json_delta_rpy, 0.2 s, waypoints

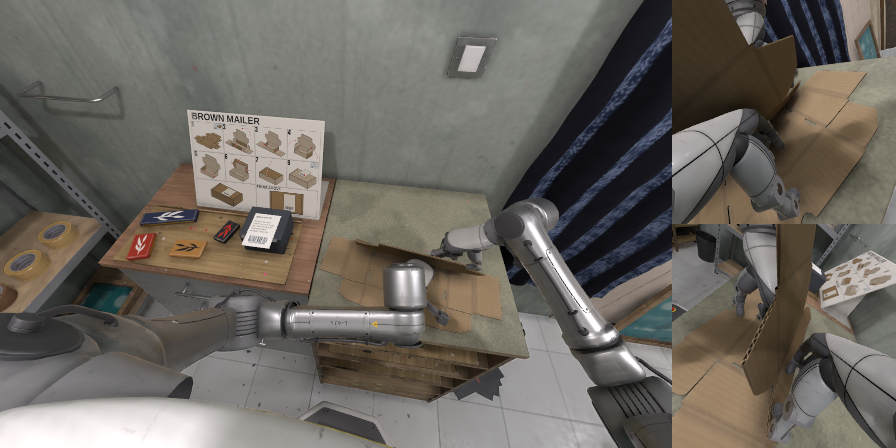R 574 -185 908, 0 -12 -99, 10 99 -12, 30, tips 14 18 122, 17 81 122, 7 47 80, -11 43 72. L 481 -94 883, 1 0 -100, -94 35 -1, 42, tips 12 -10 130, 17 -88 132, 6 -47 80, -10 -43 71. Base. Head 15 50. Camera 125 20 1539, 62 17 -77, 26 -97 0

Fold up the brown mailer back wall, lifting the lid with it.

{"right": {"position": {"x": 3.3, "y": -1.0, "z": -0.3}, "rotation": {"roll": -0.5, "pitch": 0.8, "yaw": 0.8}, "grip": 0.28, "thumb": {"thumb_x": 0.0, "thumb_y": 1.3, "thumb_z": 0.1}, "index": {"index_x": -1.0, "index_y": 3.0, "index_z": 3.0}, "middle": {"middle_x": 0.0, "middle_y": 0.0, "middle_z": 0.1}, "ring": {"ring_x": 0.0, "ring_y": 0.0, "ring_z": 0.1}}, "left": {"position": {"x": 1.8, "y": 1.8, "z": -11.7}, "rotation": {"roll": 1.1, "pitch": 1.9, "yaw": 0.2}, "grip": 0.49, "thumb": {"thumb_x": 0.1, "thumb_y": 0.2, "thumb_z": 0.2}, "index": {"index_x": -1.0, "index_y": -17.5, "index_z": 0.0}, "middle": {"middle_x": 0.0, "middle_y": 0.0, "middle_z": 0.1}, "ring": {"ring_x": -1.0, "ring_y": 0.0, "ring_z": 1.0}}, "base": {"forward": -0.1, "left": 0.1, "turn_left": 0.0}}
